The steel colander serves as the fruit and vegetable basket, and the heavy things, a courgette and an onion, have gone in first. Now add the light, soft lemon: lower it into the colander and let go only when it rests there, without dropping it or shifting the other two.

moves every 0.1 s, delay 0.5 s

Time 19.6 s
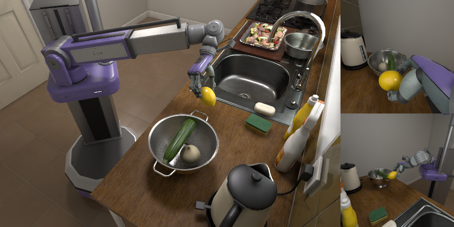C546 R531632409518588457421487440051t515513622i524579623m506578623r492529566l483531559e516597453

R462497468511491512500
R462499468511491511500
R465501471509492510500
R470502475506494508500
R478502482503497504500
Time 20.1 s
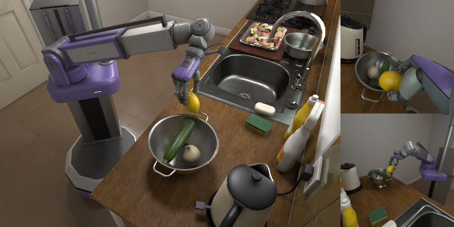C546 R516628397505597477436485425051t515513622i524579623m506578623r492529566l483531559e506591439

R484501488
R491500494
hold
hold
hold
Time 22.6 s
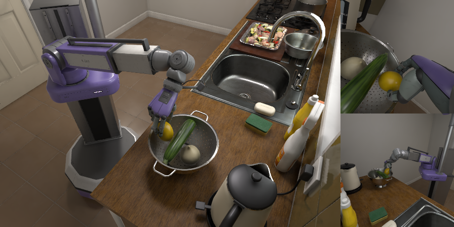C546 R495646379487599494451489413051t515513622i524579623m506578623r492529566l483531559e490605420

R504509498
R504507498
hold
hold
R499499500500500499500
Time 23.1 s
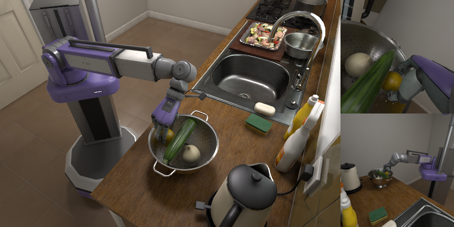C546 R498656378487599494451489413051t515513622i524579623m506578623r492529566l483531559e493613419

R499499500
hold
hold
R500499500
R500500500
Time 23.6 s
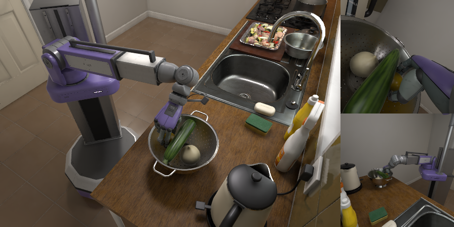C546 R500658377487599494451489413051t515513622i524579623m506578623r492529566l483531559e494615418

R499501500
R499501500
hold
R499500500
R499501500
R499501500
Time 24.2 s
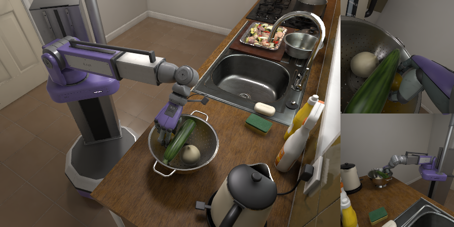C546 R500659377488599494451489413051t515513622i524579623m506578623r492529566l483531559e494615418

R499501500
R499499500
hold
hold
hold
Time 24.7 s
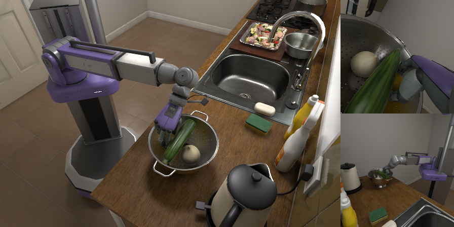C546 R500660377488599494451489413051t515513622i524579623m506578623r492529566l483531559e494616418

hold
hold
hold
R499499501
hold
hold
hold
R499500500
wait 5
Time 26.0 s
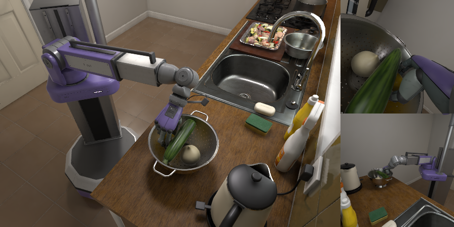C546 R500660377488599494451489413051t515513622i524579623m506578623r492529566l483531559e494616418

hold
R498500500t500508499i499496500m500496499r500501499l501500502
Rt500503500i500501500m500502500r500500503l500500506
Rt499497500i500506500m500508500r499502510l500500508
R499499501t499495500i500508500m500509500
Rt499495499i500507499r499502506l500501504
Ri500503499r500501503l500501502
Rt500499500l500501502
Rl500501504
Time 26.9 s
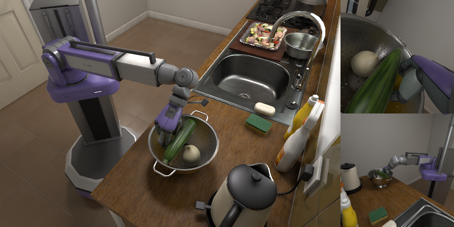C546 R500660377488599494451489413054t516512622i524582624m506581623r492529571l483531563e494616418

R498496501
R496491502
R493485503
R491482503
R491478503
